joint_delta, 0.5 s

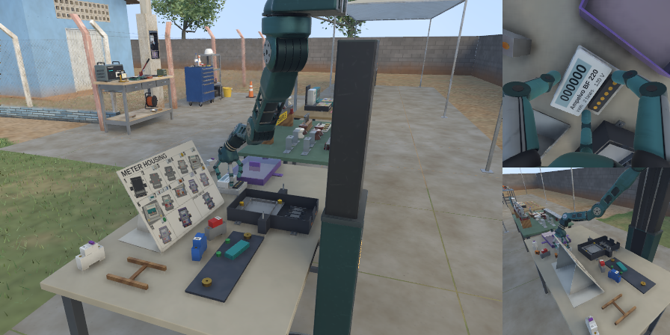R joints 52 34 48 35 -57 111, 440 -391 57, 0 -8 -100, -100 -3 0, 89, tips 0 -53 153, 46 27 153, -45 26 153. Torso joints 841. Base. Camera -185 959 646, 34 -88 -34, -93 -36 0

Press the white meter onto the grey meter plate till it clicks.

R499505475506520490493t500506500i495497500m505497500 B500500500
